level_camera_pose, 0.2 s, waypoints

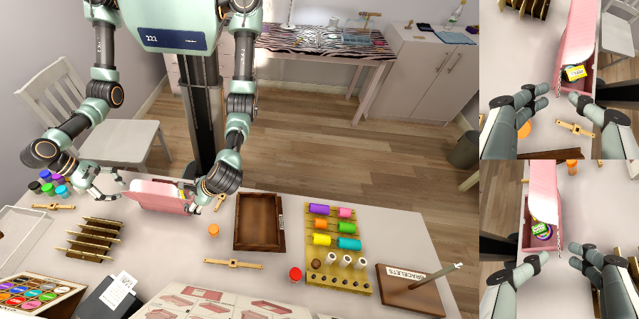R -408 660 456, 56 82 8, -16 20 -97, 27, tips 0 -23 145, 12 21 146, -12 21 146. L -153 660 419, -51 82 25, 3 -27 96, 27, tips 0 21 144, 12 -22 146, -12 -23 146. Base. Camera 817, 1 74 67, 100 -1 0
R398665364556582508484520403027t500500500i500500500m500500500 L462665355449582525503473596027t500500500i500500500m500500500 B500500500

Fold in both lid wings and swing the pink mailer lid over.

R401669364556582507484519403025t500502501i500499500 L460669356449582525504473596024i500502500m500502500
